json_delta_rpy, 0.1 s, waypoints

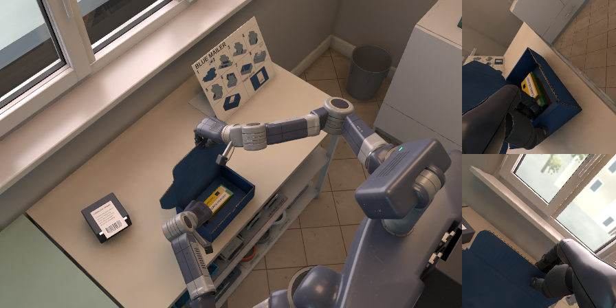R 635 -31 274, 34 3 -94, 94 9 34, 2, tips 15 36 125, 21 54 127, 4 52 125, -12 51 121, -28 54 110. L 539 110 61, 26 0 -97, 0 100 0, 8, tips 15 -32 124, 21 -56 125, 4 -55 126, -12 -56 121, -28 -53 110. Base. Camera 34 567 1458, 35 -44 -83, -77 -63 1

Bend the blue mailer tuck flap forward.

{"right": {"position": {"x": 0.0, "y": 0.0, "z": -2.0}, "rotation": {"roll": 0.1, "pitch": -2.1, "yaw": 0.0}, "grip": 0.00, "thumb": {"thumb_x": 4.2, "thumb_y": 35.2, "thumb_z": -18.7}, "index": {"index_x": -2.0, "index_y": -18.7, "index_z": -9.8}, "middle": {"middle_x": 1.0, "middle_y": -6.0, "middle_z": -4.2}, "ring": {"ring_x": 0.8, "ring_y": -6.1, "ring_z": -1.9}, "little": {"little_x": 1.4, "little_y": -5.7, "little_z": -0.6}}, "left": {"position": {"x": 0.0, "y": 0.0, "z": -2.0}, "rotation": {"roll": 0.0, "pitch": 0.0, "yaw": 0.2}, "grip": 0.00, "thumb": {"thumb_x": 4.1, "thumb_y": -36.7, "thumb_z": -17.2}, "index": {"index_x": -1.9, "index_y": 22.4, "index_z": -9.0}, "middle": {"middle_x": 0.0, "middle_y": 8.7, "middle_z": -6.0}, "ring": {"ring_x": 0.4, "ring_y": 3.8, "ring_z": -1.6}, "little": {"little_x": 0.7, "little_y": 5.1, "little_z": -0.8}}, "base": {"forward": 0.1, "left": -0.5, "turn_left": 0.0}}
